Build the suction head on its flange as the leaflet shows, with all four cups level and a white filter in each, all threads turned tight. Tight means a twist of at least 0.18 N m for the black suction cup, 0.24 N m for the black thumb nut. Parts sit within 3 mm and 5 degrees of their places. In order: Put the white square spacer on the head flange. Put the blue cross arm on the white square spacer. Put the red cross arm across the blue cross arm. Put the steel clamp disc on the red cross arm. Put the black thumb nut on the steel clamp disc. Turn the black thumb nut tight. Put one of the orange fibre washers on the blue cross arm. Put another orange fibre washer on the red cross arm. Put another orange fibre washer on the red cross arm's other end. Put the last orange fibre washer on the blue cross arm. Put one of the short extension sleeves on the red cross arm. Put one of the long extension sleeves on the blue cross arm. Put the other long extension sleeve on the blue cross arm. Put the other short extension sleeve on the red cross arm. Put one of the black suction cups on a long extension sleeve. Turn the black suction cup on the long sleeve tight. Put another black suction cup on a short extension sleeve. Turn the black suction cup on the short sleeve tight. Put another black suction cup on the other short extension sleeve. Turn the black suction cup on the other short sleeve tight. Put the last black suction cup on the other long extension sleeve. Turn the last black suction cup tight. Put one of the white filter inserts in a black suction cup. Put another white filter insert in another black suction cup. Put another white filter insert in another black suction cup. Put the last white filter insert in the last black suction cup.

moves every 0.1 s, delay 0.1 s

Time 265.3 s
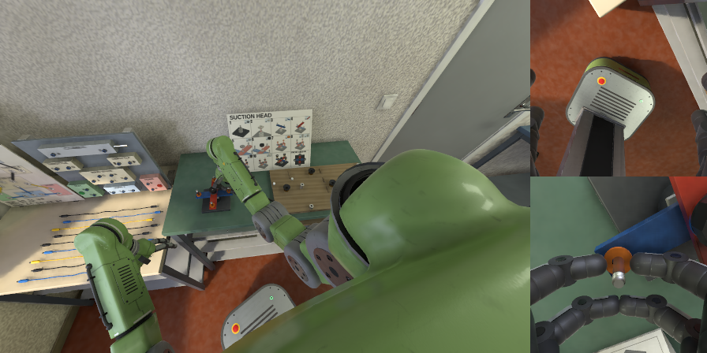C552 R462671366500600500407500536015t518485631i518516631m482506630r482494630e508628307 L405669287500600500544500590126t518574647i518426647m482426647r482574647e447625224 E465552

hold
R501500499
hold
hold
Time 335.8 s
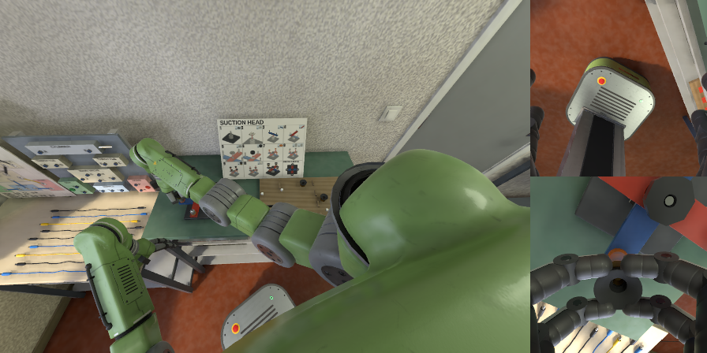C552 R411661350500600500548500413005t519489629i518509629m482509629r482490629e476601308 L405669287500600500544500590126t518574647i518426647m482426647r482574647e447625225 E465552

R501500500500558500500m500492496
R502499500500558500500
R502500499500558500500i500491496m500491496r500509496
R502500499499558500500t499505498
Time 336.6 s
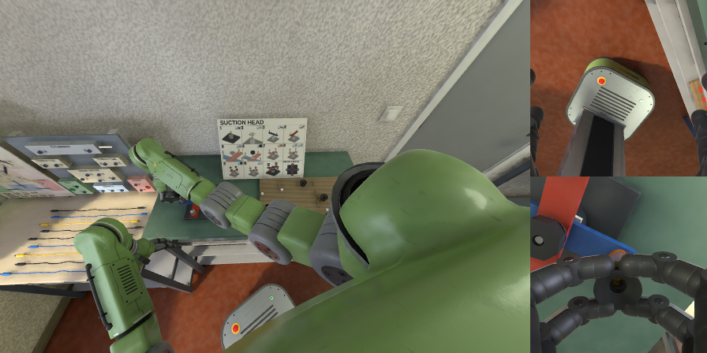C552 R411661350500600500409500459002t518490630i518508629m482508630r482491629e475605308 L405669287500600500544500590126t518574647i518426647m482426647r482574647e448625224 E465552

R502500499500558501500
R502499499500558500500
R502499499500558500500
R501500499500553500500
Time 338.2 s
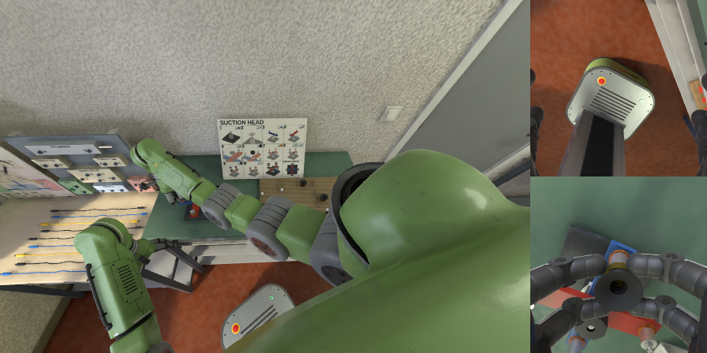C552 R411661350500600499452501588017t518483631i518516630m482516630r482484630e475607309 L405669287500600500544500590126t518574647i518426647m482426647r482574647e448625224 E465552

R502499499500473500500
R501498500500455500500
R501498500500446500500r500501500
R502498500500444500500
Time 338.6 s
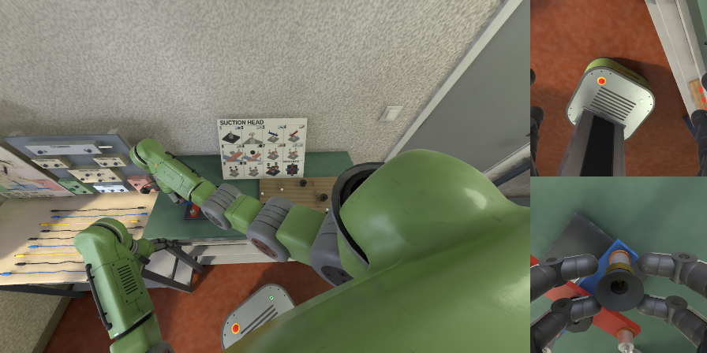C552 R411661350500600500424500565027t518478631i518521631m482521631r482478631e475607309 L405669287500600500544500590126t518574647i518426647m482426647r482574647e448625225 E465552

R502499499500445500500
R502499499500444500500
R501499499500444500500
R501498500500444500500
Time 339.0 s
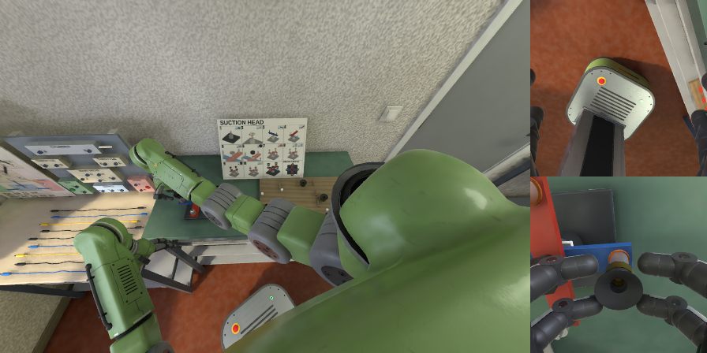C552 R411661350500600500400500490027t518479631i518521631m482521631r482479631e476606308 L405669287500600500544500590126t518574647i518426647m482426647r482574647e448625224 E465552

R501498500500444500500
R502498500500445500500
R502499499500444500500e500491501 Le499501501
R502499499500444500500
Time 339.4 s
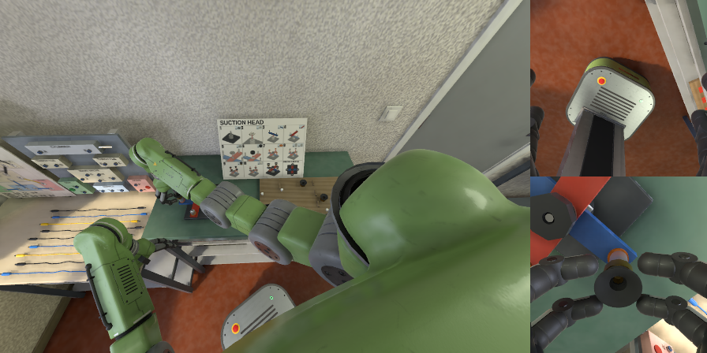C552 R411661350500600500438500422027t518479631i518521631m482521631r482479631e476605309 L405669287500600500544500590126t518574647i518426647m482426647r482574647e448625224 E465552

R501498499500444500500
R502499499500445500500
R501499499500445500500
R501499499500444500500
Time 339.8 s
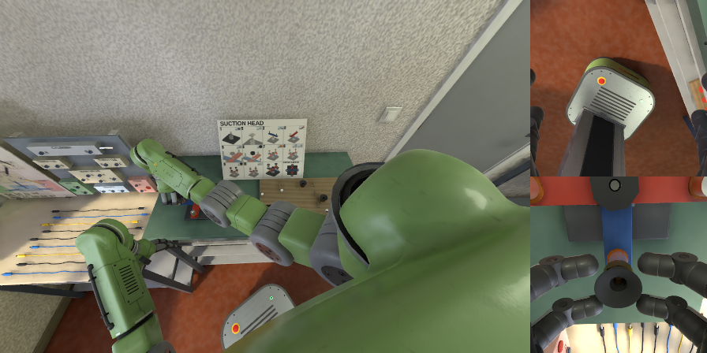C552 R411662350500600500513500401027t518479631i518521631m482521631r482479631e476603308 L405670287500600500544500590126t518574647i518426647m482426647r482574647e448626225 E465552

R501498499500444500500
R502498500500444500500
R502498500500444500500
R502498500500444501500
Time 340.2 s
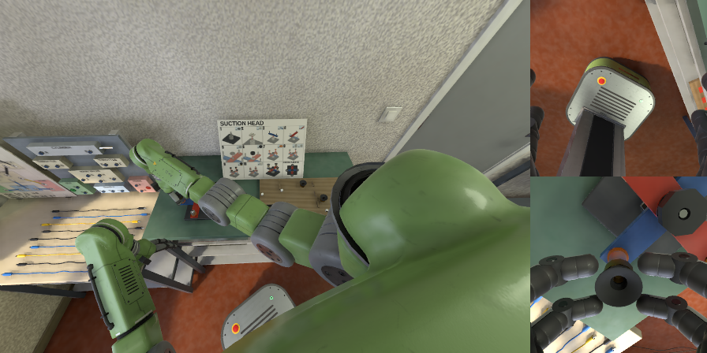C552 R411662350501600500580499441027t518479631i518521631m482521631r482479631e476600308 L405670287500600500544500590126t518574647i518426647m482426647r482574647e448626224 E465552

R501499499500444501500
R501499499500444500500
R502499499500444500500
R502498499500444500500
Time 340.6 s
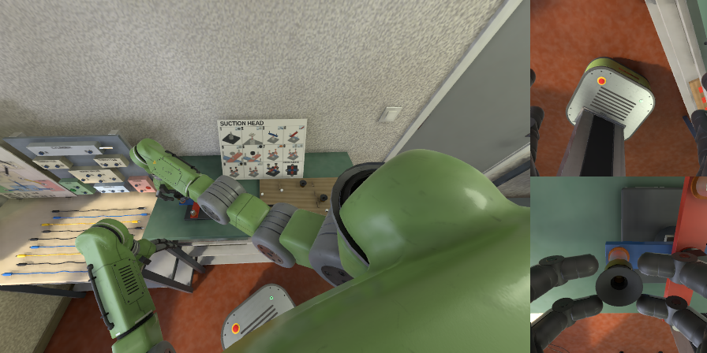C552 R411661350500600500599500517027t518479631i518521631m482521631r482479631e476598308 L405670287500600500544500590126t518574647i518426647m482426647r482574647e447626224 E465552

R502499499500445500500e499496501
R501498500500444500500e499500501
R501499500500444500500
R501499499500448500500
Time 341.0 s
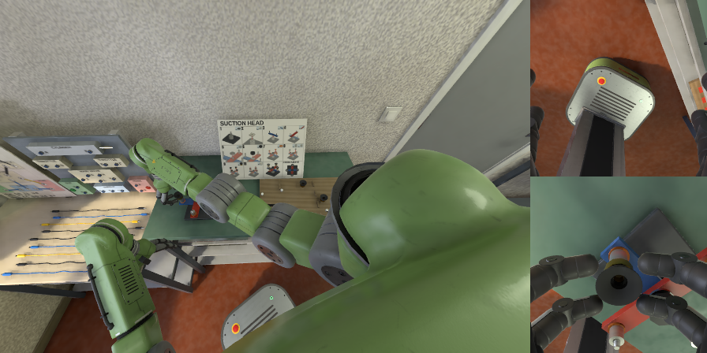C552 R411661350500600500556500583027t518479631i518521631m482521631r482479631e476596308 L405670287500600500544500590126t518574647i518426647m482426647r482574647e447626225 E465552

R502499499500467500500
R502499499500487500500
hold
hold
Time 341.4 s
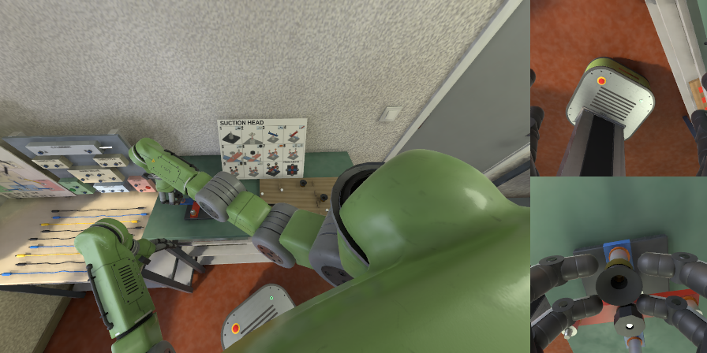C552 R411661350501600500510500599027t518479631i518521631m482521631r482479631e476594308 L405669287500600500544500590126t518574647i518426647m482426647r482574647e447626225 E465552

hold
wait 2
R502498499
hold
hold
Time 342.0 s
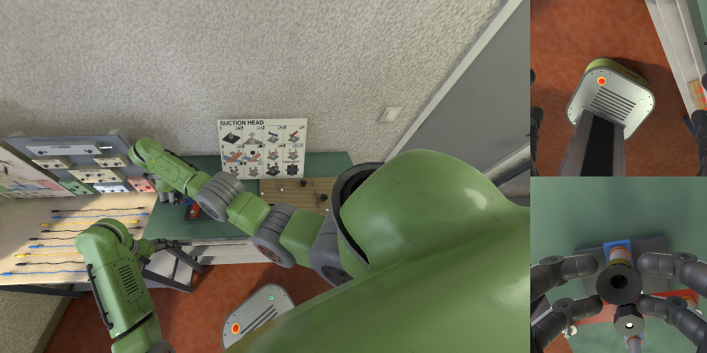C552 R411660350500600500510500599027t518479631i518521631m482521631r482479631e476594308 L405669287500600500544500590126t518574647i518426647m482426647r482574647e447626225 E465552

hold
R501499499500501501500t500505500i500495500m500495500r500505500
R501499499500502501500
R501499500500503500500i500495500m500495500r500505500
R502499500500503500500t500503500i500495500m500495500r500505500
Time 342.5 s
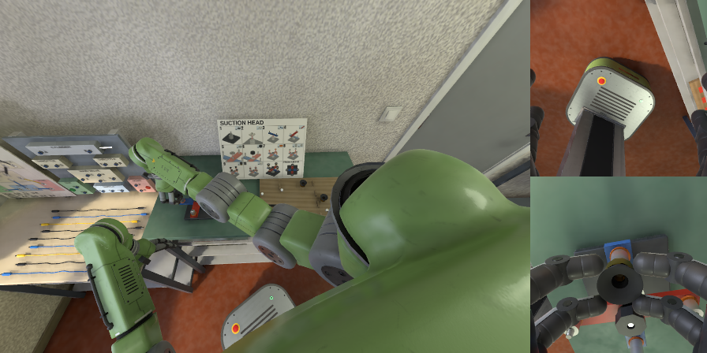C552 R411660350500600500512500599019t518483631i518518631m482518631r482483631e476594308 L405669287500600500544500590126t518574647i518426647m482426647r482574647e447626225 E465552

R502499499500503500500i500495500m500495500r500505500
R502500499500506500500t501503500i500500499m500500499r500500499
R501500499500524500500t501500498i500496498m500497498r500503498
R501499499500545500500t500502497i500493496m500493496r500507496
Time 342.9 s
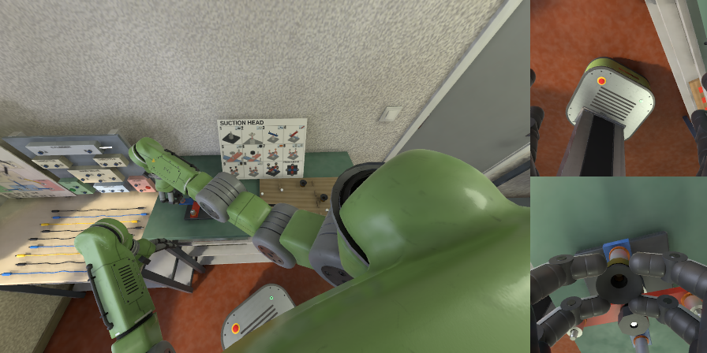C552 R411660350500600500521500598015t518485631i518516631m482516631r482485631e476594308 L405669287500600500544500590126t518574647i518426647m482426647r482574647e447626225 E465552

R501499499500556500500t500504496i500490495m500490495r500510495
R501499499500557500500
R501498498500557500500
R501498498500558500500t500503499m500493497
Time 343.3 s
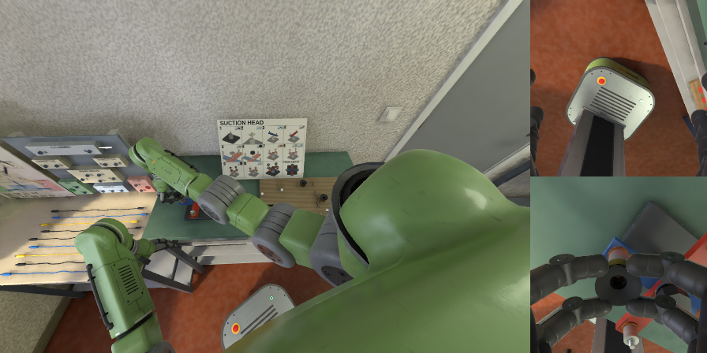C552 R411661350500600500583500555011t519486629i518513630m482513629r482487630e476598308 L405669287500600500544500590126t518574647i518426647m482426647r482574647e447626224 E465552

R501498498500558500500
R501498498501558500500
R501498499501558500500
R501498499500558500500
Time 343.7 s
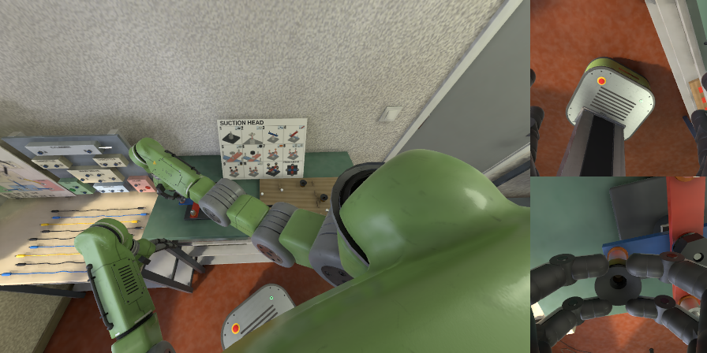C552 R411661350500600500597500475011t519486629i518513630m482513630r482487630e476601308 L406669287500600500544500590126t518574647i518426647m482426647r482574647e448626224 E465552

R501498499500558500500
R501498499500558500500
R501498499500558500500
R501498499500558500500
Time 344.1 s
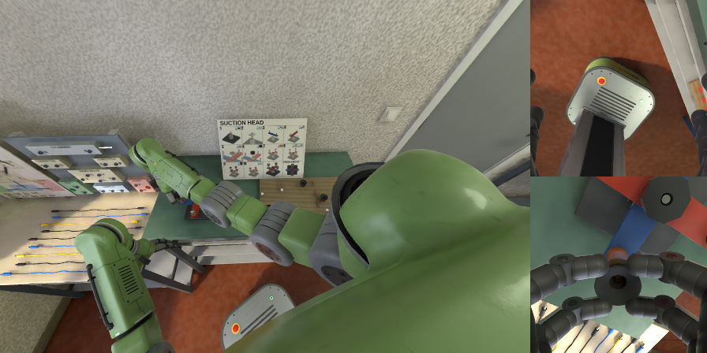C552 R411661350500600500547500412011t519486629i518513630m482513630r482487630e476604308 L406669287500600500544500590126t518574647i518426647m482426647r482574647e448626224 E465552

R501498499500558500500
R501498499500558500500
R501498499500558500500
R501498499500558500500
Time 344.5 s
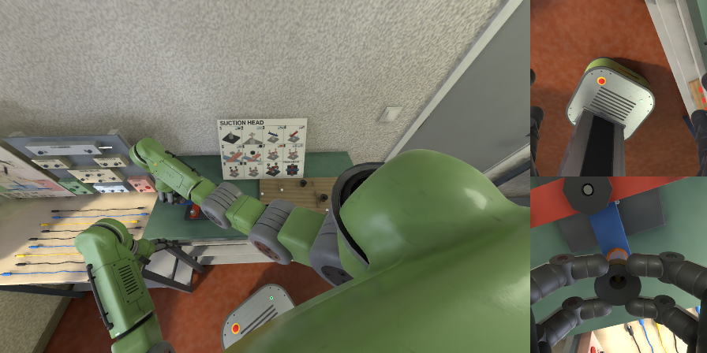C552 R411661350500600500467500406011t519486629i518513630m482512630r482487630e476605308 L406669287500600500544500590126t518574647i518426647m482426647r482574647e448626224 E465552

R501498499500558500500
R501498499500558500500
R502498498500558500500
R502498498500558500500
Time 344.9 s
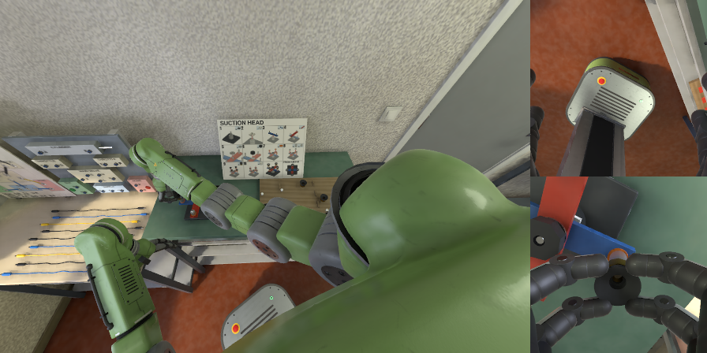C552 R411661350500600500408500461011t519486629i518513630m482512630r482487630e476607308 L406669287500600500544500590126t518574647i518426647m482426647r482574647e448626224 E465552

R501498498500558500500r500509495
R501498498500558500500t500502499
R502498498500558500500i500493497
R502498498500556500500
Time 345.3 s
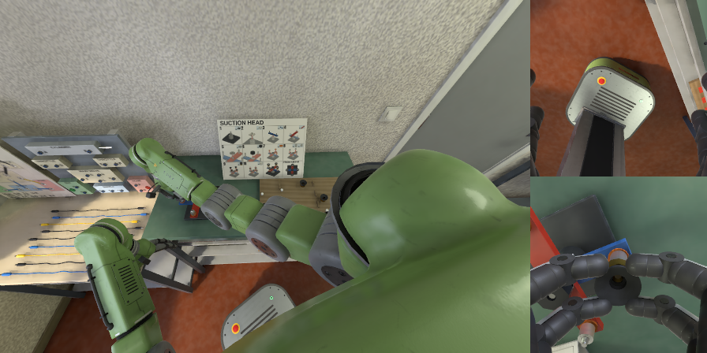C552 R411661350500600500409500542011t519486629i518513630m482513630r482487630e475608308 L406669286500600500544500590126t518574647i518426647m482426647r482574647e448626224 E465552

R501498498500549500500
R501498498500540500500i500493496
R501498498500523500500
R501498498500509500500
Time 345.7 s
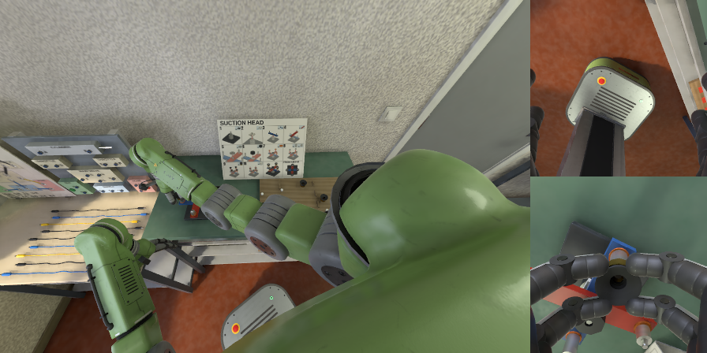C552 R411661350500600500453500588011t519486629i518513630m482513630r482487630e475608308 L406669286500600500544500590126t518574647i518426647m482426647r482574647e448626224 E465552

hold
hold
R501498498501498500500i500494497m500495497r500507496
R501498498501497500500t500501500i500498499m500498499r500502499
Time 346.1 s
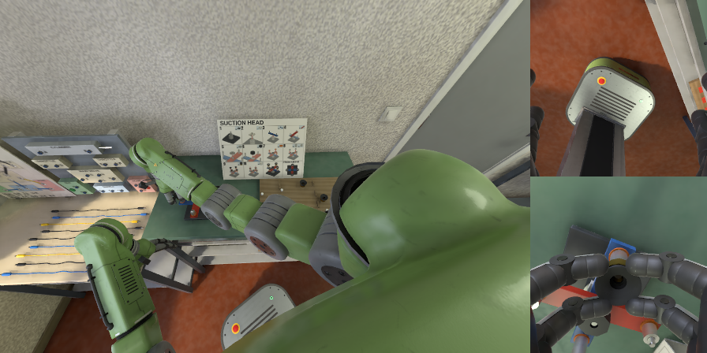C552 R411661350500600499456501590011t519486629i518513630m482513630r482487630e475608308 L406669286500600500544500590126t518574647i518426647m482426647r482574647e448626224 E465552

R501498498500496500500t500499500i500501500m500501500r500499500
R501498498500496500500t500498500i500501500m500501500r500499500
R501499499500494500500t500498500i500501500m500502500r500499500
R501499499500489500500t500497500i500502500m500502500r500498500
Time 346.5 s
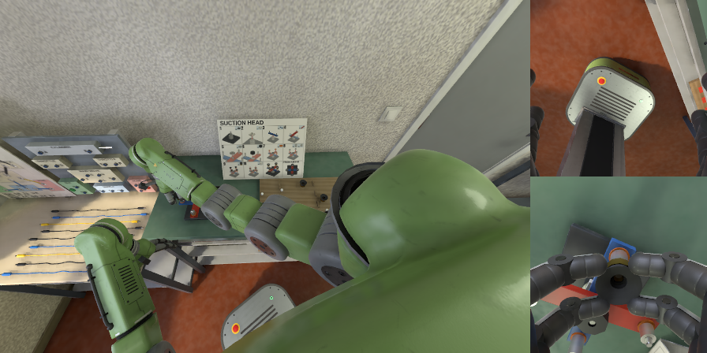C552 R411661350500600500452500588015t519484630i518515631m482514630r482485631e475608308 L405669287500600500544500590126t518574647i518426647m482426647r482574647e447626224 E465552

R501499499500472500500t500495500i500505500m500506500r500495500
R501499498500455500500i500506500m500507500r500494500
R501499499500446500500t500497501i500504500m500507500
R502500499500444500500m500502500r500498500
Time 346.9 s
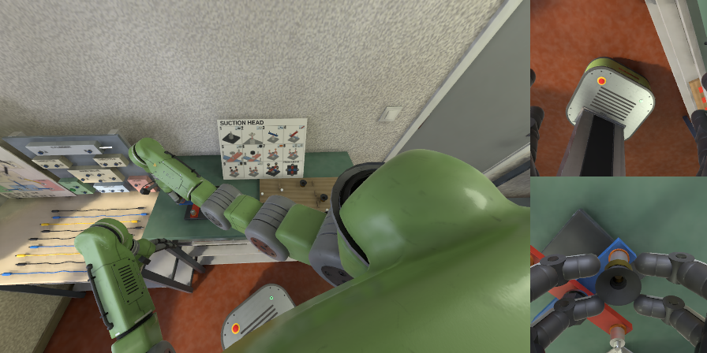C552 R410660350500600500418500557025t519480630i518520631m482520630r482479631e475608309 L405669287500600500544500590126t518574647i518426647m482426647r482574647e448626225 E465552

R502500500500444500500
R502500499500445500500r500501500
R502499500500444500500
R502499499500444500500
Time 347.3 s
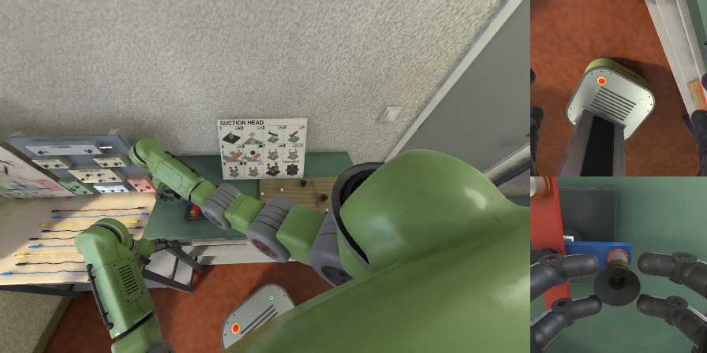C552 R411661350500600500402500481027t519479631i518521631m482522630r482479631e475607309 L405669287500600500544500590126t518574647i518426647m482426647r482574647e447626225 E465552

R502499499500444500500
R501499499500444500500
R501499500500444500500
R501499500500444500500
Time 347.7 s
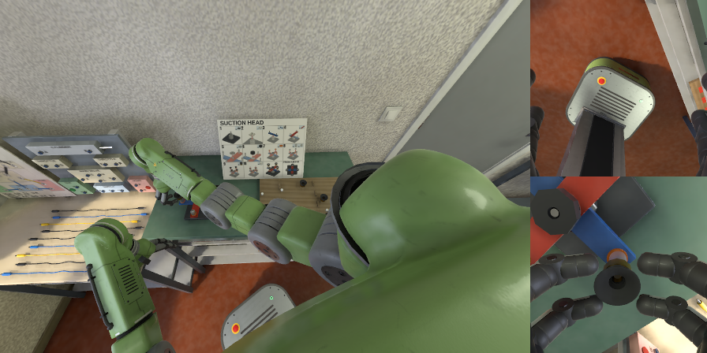C552 R411661350500600500446500416026t519479631i518521631m482521630r482479631e475606308 L405669287500600500544500590126t518574647i518426647m482426647r482574647e447626225 E465552

R502499499500445500500
R502499499500445500500
R502499499500444500500
R502499499500444500500
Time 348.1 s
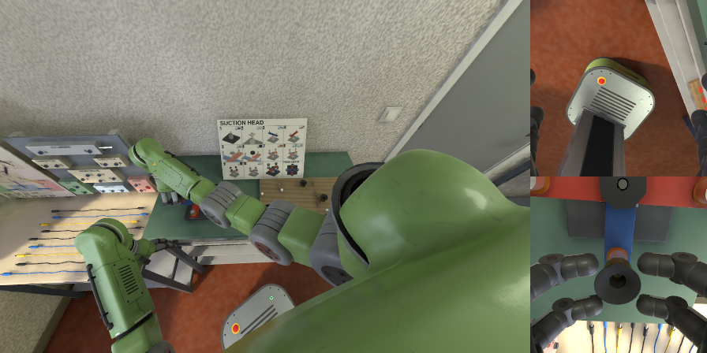C552 R411661350500600500522500403026t519479631i518521631m482521630r482479631e476604308 L405669287500600500544500590126t518574647i518426647m482426647r482574647e447626225 E465552

R501499499500444501500
R501499500500444501500
R502499500500444500500
R502499500500444500500
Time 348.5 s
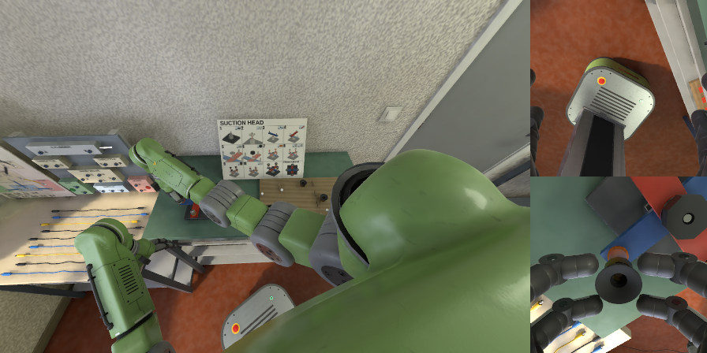C552 R411661350500600500586500449026t519479631i518521631m482521630r482479631e476603308 L405669287500600500544500590126t518574647i518426647m482426647r482574647e447626225 E465552

R501499499500444500500
R501499499500444500500
R501498499500444501500
R502499499500444501500
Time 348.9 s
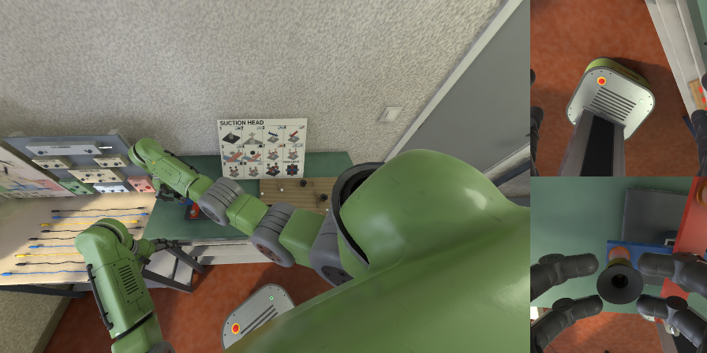C552 R411661350501600500596500526026t519479631i518521631m482521630r482479631e476600308 L405669287500600500544500590126t518574647i518426647m482426647r482574647e447626225 E465552

R502499500500444500500
R502499500500444500500
R501498499500445500500
R502500499500448500500
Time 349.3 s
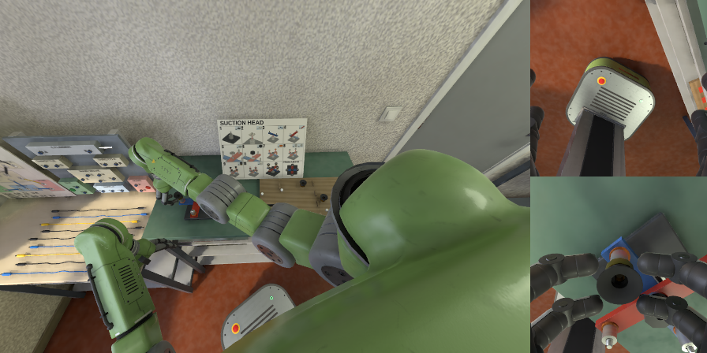C552 R411660350500600500548500588026t519479631i518521631m482521630r482479631e476597308 L405669287500600500544500590126t518574647i518426647m482426647r482574647e447626225 E465552

R501499499500466501500
hold
R502499499500498500500
hold
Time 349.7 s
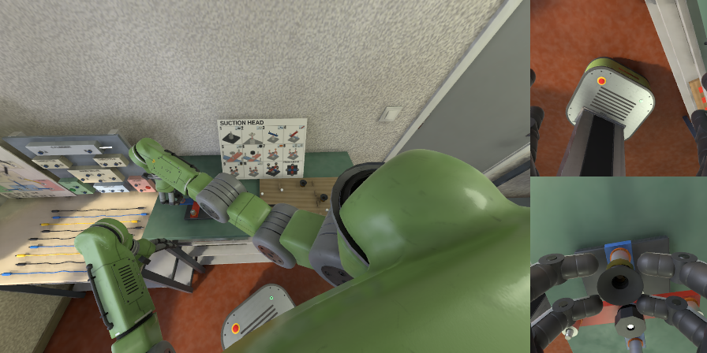C552 R411660350500600500510500600026t519479631i518521631m482521630r482479631e476595308 L405669287500600500544500590126t518574647i518426647m482426647r482574647e447626225 E465552

Rt500503500i500497500m500498500r500503500
R501499500500502500500t500505500i500495500m500495500r500505500
R501499500500503500500i500495500r500505500
R501499500500503500500t500503500i500495500m500495500r500505500
R502500499500503500500t500503500i500495500m500495500r500505500
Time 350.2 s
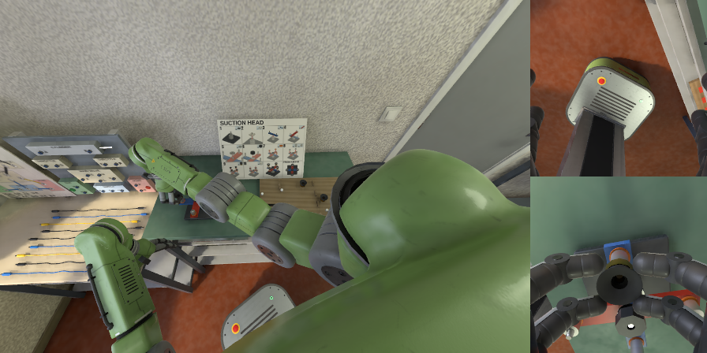C552 R411660350500600500512500599018t519483631i518517631m482518630r482483631e476595308 L405669287500600500544500590126t518574647i518426647m482426647r482574647e447626225 E465552

Ri500495500m500500501r500501500
R502499499500506500500t500503500i500499500m500501500r500500499
R501499499500525500500t500499500i500498499m500498499r500502499
R501500499500545500500t500501498i500495497m500493497r500507497
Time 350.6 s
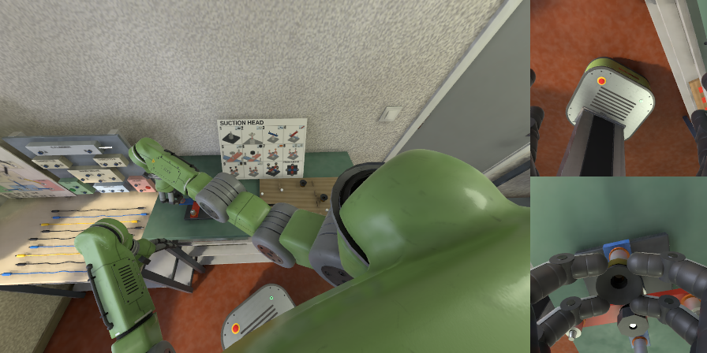C552 R411660350500600500517500599013t519486631i518514631m482517631r482485631e476595308 L405669287500600500544500590126t518574647i518426647m482426647r482574647e447626225 E465552

R502499499500556500500t500503497i500492496m500490496r500509496
R502499499500558500500t500505497i500490495m500489495r500510495
R501499499501558500500
R501498498501558500500i500492496m500492496
